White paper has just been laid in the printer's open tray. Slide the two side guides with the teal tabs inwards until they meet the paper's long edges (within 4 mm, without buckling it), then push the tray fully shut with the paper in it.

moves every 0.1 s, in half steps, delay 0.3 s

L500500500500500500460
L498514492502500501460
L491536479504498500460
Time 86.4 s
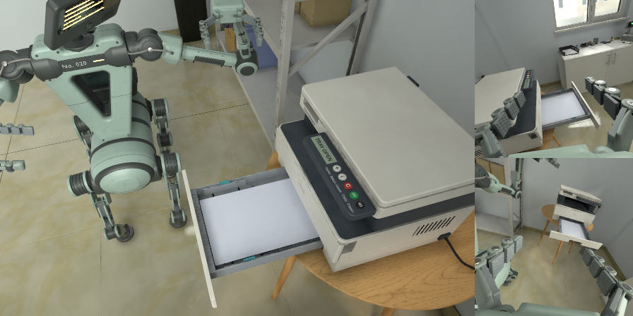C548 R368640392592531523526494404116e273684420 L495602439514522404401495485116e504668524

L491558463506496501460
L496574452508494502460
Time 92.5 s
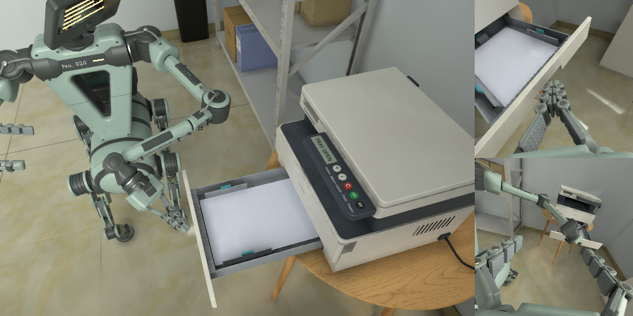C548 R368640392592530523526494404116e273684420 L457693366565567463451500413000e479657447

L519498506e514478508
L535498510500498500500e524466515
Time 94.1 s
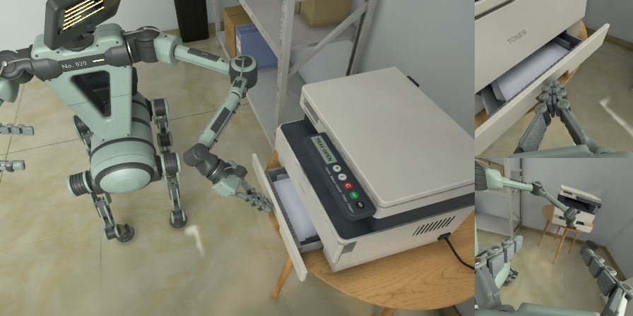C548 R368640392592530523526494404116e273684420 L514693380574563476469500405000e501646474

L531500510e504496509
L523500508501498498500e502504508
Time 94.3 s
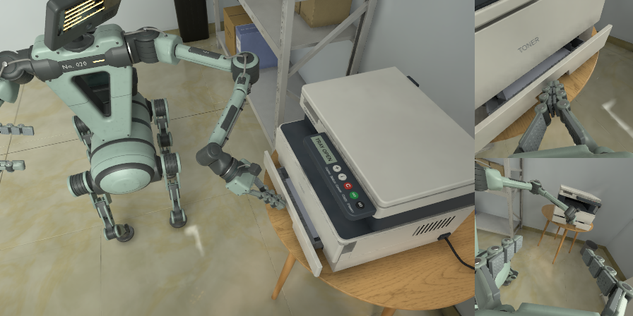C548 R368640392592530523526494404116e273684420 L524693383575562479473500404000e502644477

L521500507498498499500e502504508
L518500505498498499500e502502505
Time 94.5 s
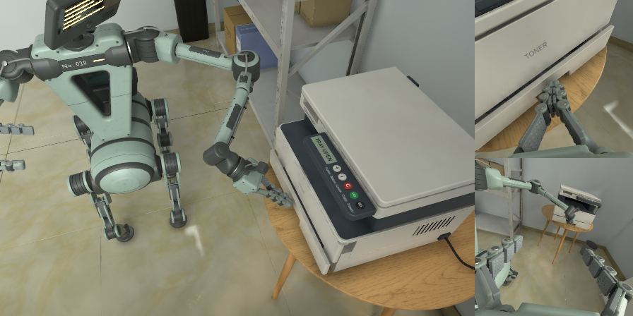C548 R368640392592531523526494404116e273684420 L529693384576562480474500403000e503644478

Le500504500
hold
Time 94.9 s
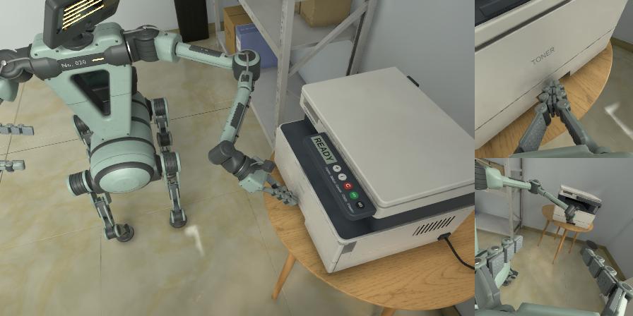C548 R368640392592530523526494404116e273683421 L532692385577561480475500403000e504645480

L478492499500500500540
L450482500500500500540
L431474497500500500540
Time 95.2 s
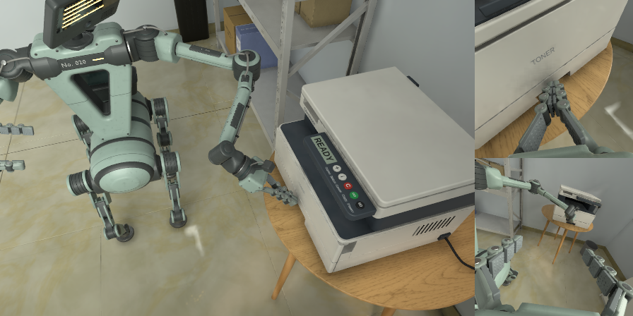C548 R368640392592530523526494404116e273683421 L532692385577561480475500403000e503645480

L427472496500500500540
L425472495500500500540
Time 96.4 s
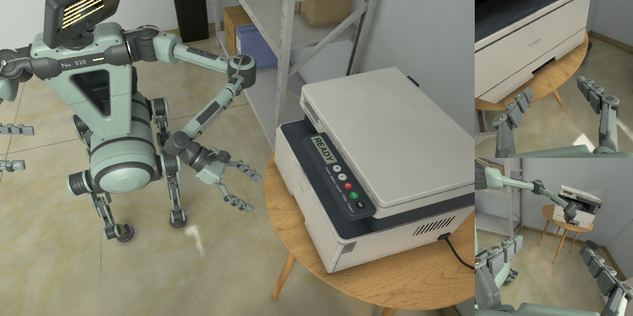C548 R368640392592530523526494404116e273683421 L505682385577561481476500403099e500643471

hold
hold
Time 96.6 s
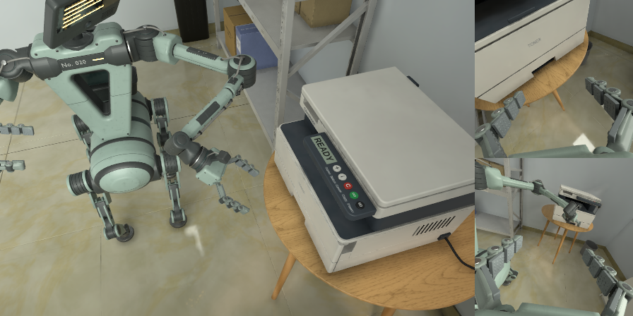C548 R368640392592530523526494404116e273683421 L505682385577561481476500403116e500643471

hold
hold
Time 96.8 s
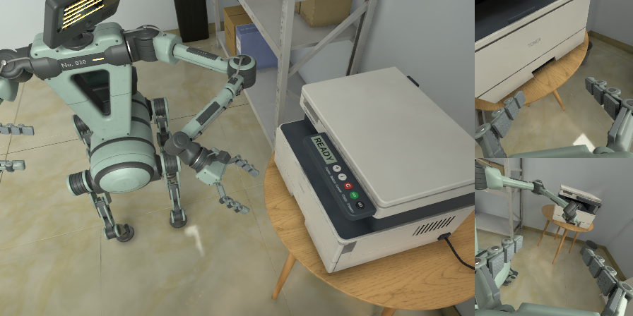C548 R368640392592531523526494404116e273683421 L505682385577561481476500403116e500643471

hold
hold
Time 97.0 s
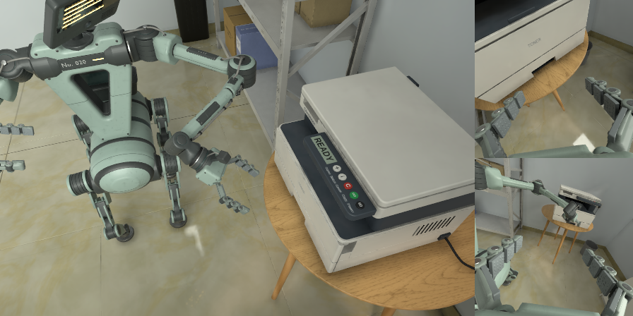C548 R368640392592531523526494404116e273683421 L505682385577561481476500403116e500643471

hold
hold
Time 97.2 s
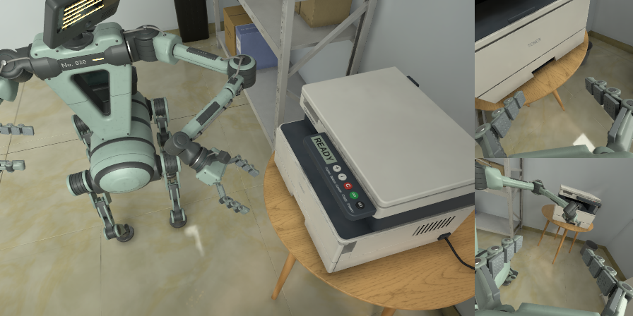C548 R368640392592531523526494404116e273683421 L505682385577561481476500403116e500643471

hold
hold
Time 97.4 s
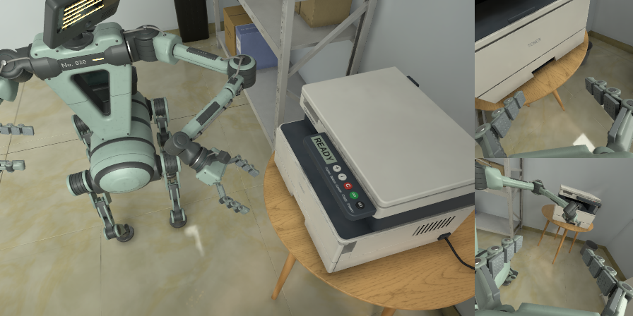C548 R368640392592531523526494404116e273683421 L505682385577561481476500403116e500643471

done
